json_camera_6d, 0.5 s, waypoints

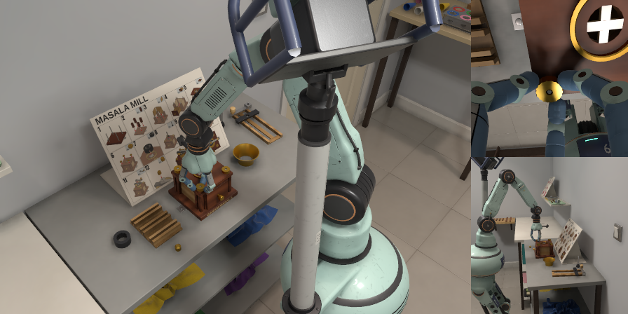R -103 85 1267, -2 72 69, 99 -9 13, 23, tips 0 -20 147, 17 8 147, -11 16 145. Base. Camera 1049, 2 -73 -68
{"arm": {"position": [-0.103, 0.085, 1.267], "rotation": [-0.155, -0.683, 0.714, 0.988, -0.093, 0.126], "gripper": 0.023, "thumb": [0.000, -0.020, 0.147], "index": [0.017, 0.008, 0.147], "middle": [-0.011, 0.016, 0.145]}, "base": [0.000, 0.000, 0.000]}

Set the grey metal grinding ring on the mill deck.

{"arm": {"position": [-0.102, 0.086, 1.267], "rotation": [-0.157, -0.682, 0.715, 0.987, -0.095, 0.126], "gripper": 0.035, "thumb": [0.000, -0.025, 0.147], "index": [0.022, 0.013, 0.146], "middle": [-0.021, 0.014, 0.146]}, "base": [0.000, 0.000, 0.000]}
